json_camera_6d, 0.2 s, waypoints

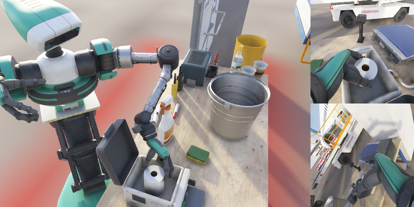R -343 -20 692, 97 8 23, 8 80 -59, 96, tips 15 -12 123, 21 106 124, 4 106 125, -13 107 122, -28 104 102. L -1 273 925, -22 97 10, -93 -24 26, 81, tips 16 2 126, 24 -95 126, 6 -94 125, -10 -43 56, -22 -42 51. Camera 925, 0 -77 -64
{"right": {"position": [-0.343, -0.020, 0.692], "rotation": [0.234, -0.589, -0.773, 0.077, 0.804, -0.589], "gripper": 0.096, "thumb": [0.015, -0.012, 0.123], "index": [0.021, 0.106, 0.124], "middle": [0.004, 0.106, 0.125], "ring": [-0.013, 0.107, 0.122], "little": [-0.028, 0.104, 0.102]}, "left": {"position": [-0.001, 0.273, 0.925], "rotation": [-0.277, 0.035, -0.960, -0.934, -0.243, 0.261], "gripper": 0.081, "thumb": [0.016, 0.002, 0.126], "index": [0.024, -0.095, 0.126], "middle": [0.006, -0.094, 0.125], "ring": [-0.010, -0.043, 0.056], "little": [-0.022, -0.042, 0.051]}}

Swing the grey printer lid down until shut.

{"right": {"position": [-0.343, -0.020, 0.692], "rotation": [0.234, -0.589, -0.774, 0.076, 0.804, -0.589], "gripper": 0.096, "thumb": [0.015, -0.012, 0.123], "index": [0.021, 0.106, 0.124], "middle": [0.004, 0.106, 0.125], "ring": [-0.013, 0.107, 0.122], "little": [-0.028, 0.104, 0.102]}, "left": {"position": [-0.001, 0.272, 0.923], "rotation": [-0.277, 0.035, -0.960, -0.934, -0.243, 0.261], "gripper": 0.088, "thumb": [0.016, 0.005, 0.125], "index": [0.024, -0.099, 0.125], "middle": [0.006, -0.101, 0.125], "ring": [-0.010, -0.040, 0.060], "little": [-0.022, -0.041, 0.054]}}
